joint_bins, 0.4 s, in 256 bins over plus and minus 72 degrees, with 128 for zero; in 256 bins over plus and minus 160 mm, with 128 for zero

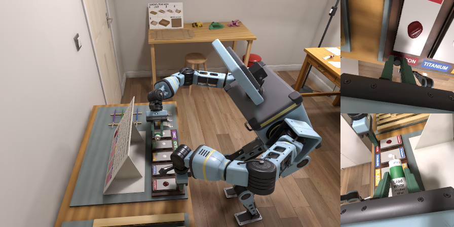R joints 129 29 -88 77 -54 53 -45, 641 -18 141, 10 78 -62, 99 -13 0, 33. L joints 147 39 -118 92 -74 76 40, 576 240 44, -1 0 -100, -13 -99 0, 17. Torso joints 258. Base. Camera 736 839 972, -15 -77 -63, -98 20 -1

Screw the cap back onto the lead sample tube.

128 128 128 128 128 128 128 72 128 128 135 118 143 131 149 34 128 128 128 128
